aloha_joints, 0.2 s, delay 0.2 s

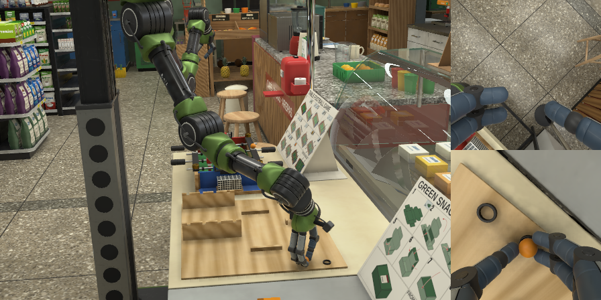R joints 52 32 50 40 -89 80, 478 -619 827, 0 0 -100, -71 -71 0, 15, tips 0 -16 147, 12 16 148, -12 16 147. L joints 65 27 121 2 -103 150, 265 705 1169, -22 26 -94, 76 65 0, 36, tips 0 27 129, 12 -26 130, -12 -26 131. Torso joints 688. Base. Camera 190 -1918 1559, 6 95 -31, 100 -8 -4
[1.133, 0.467, 2.105, 0.031, -1.801, 2.611, 0.29, 0.000, 0.027, 0.129, 0.012, -0.026, 0.130, -0.012, -0.026, 0.131, 0.913, 0.562, 0.879, 0.695, -1.552, 1.389, 0.12, 0.000, -0.016, 0.147, 0.012, 0.016, 0.148, -0.012, 0.016, 0.147, 0.688, 0.000, 0.000, 0.000]

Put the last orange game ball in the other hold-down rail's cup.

[1.133, 0.467, 2.105, 0.032, -1.801, 2.611, 0.28, 0.000, 0.027, 0.129, 0.012, -0.026, 0.130, -0.012, -0.026, 0.130, 0.913, 0.550, 0.914, 0.694, -1.571, 1.405, 0.00, 0.000, -0.008, 0.144, 0.012, 0.010, 0.145, -0.012, 0.012, 0.145, 0.688, 0.000, 0.000, 0.000]
